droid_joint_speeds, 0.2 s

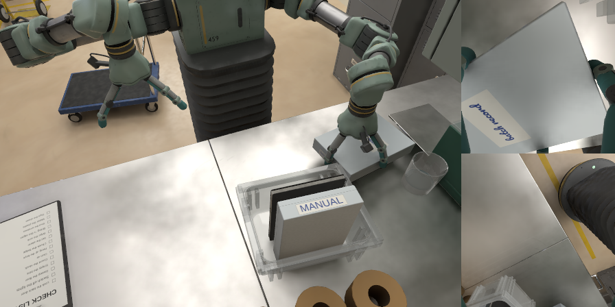R joints 111 60 -82 118 -120 138 73, 383 -300 219, 0 0 -100, -47 89 0, 142, tips 0 -108 127, 95 55 129, -96 55 129. L joints 79 27 -65 77 126 -139 -161, 589 193 65, 1 4 -100, 18 -98 -4, 142, tips 0 70 149, 79 -37 142, -82 -39 140. Torso joints 359. Camera 1024 -229 717, -63 14 -76, 29 95 -7

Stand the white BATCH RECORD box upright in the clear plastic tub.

[0.00, 0.00, 0.00, 0.00, 0.00, 0.00, 0.00, 0.00, 0.000, 0.000, 0.000, 0.000, 0.000, 0.000, 0.000, 0.000, 0.000, 0.13, 0.22, 0.18, 0.54, -0.09, 0.32, 0.44, 0.05, 0.000, 0.000, 0.000, 0.000, 0.000, 0.000, 0.000, 0.000, 0.000, 0.000]
